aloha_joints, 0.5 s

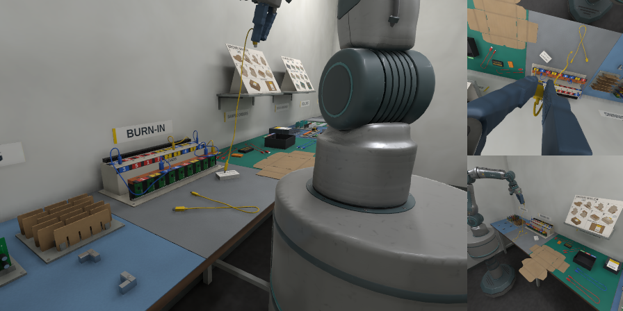R joints 45 6 89 11 71 -43, 428 -340 1330, 29 -4 -96, 9 100 -2, 14. Torso joints 244. Base. Camera -19 468 1177, 54 -80 -27, -83 -56 0
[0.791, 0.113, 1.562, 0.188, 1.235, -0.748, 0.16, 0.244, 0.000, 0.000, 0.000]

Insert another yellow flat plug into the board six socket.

[0.861, 0.277, 1.446, -0.028, 1.044, 0.104, 0.00, 0.244, 0.000, 0.000, 0.000]
